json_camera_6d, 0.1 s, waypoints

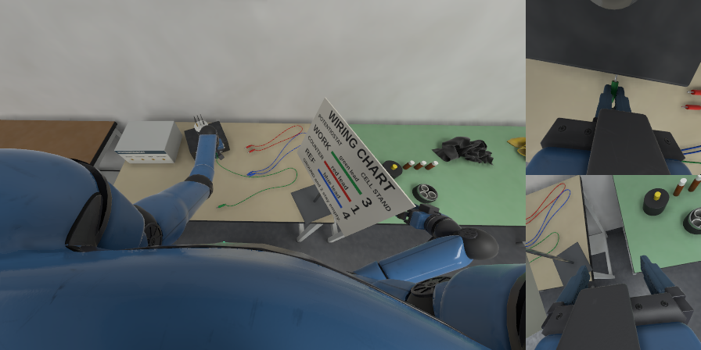R 514 120 650, -3 -22 97, 100 8 4, 94. L -265 -116 1013, -7 33 94, 92 -34 19, 11. Base. Camera 882, 0 -49 -87
{"right": {"position": [0.514, 0.120, 0.650], "rotation": [0.083, -0.972, -0.219, 0.996, 0.075, 0.043], "gripper": 0.094}, "left": {"position": [-0.265, -0.116, 1.013], "rotation": [-0.386, -0.879, 0.281, 0.920, -0.342, 0.194], "gripper": 0.011}, "base": [0.000, 0.000, 0.000]}

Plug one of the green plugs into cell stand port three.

{"right": {"position": [0.515, 0.120, 0.651], "rotation": [0.087, -0.971, -0.221, 0.996, 0.081, 0.038], "gripper": 0.094}, "left": {"position": [-0.270, -0.127, 1.019], "rotation": [-0.399, -0.875, 0.275, 0.914, -0.357, 0.191], "gripper": 0.000}, "base": [0.000, 0.000, 0.000]}
